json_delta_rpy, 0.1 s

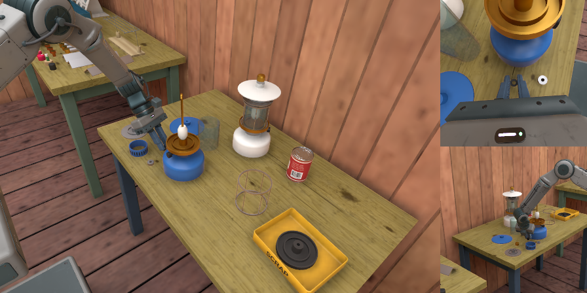R 624 105 34, 18 -52 -84, -94 -33 1, 15. Base. Camera 257 -586 661, 52 58 -63, 77 -64 5

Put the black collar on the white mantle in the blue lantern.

{"arm": {"position": {"x": 0.3, "y": -3.3, "z": 20.0}, "rotation": {"roll": 0.0, "pitch": 0.0, "yaw": 0.3}, "grip": 0.10}}
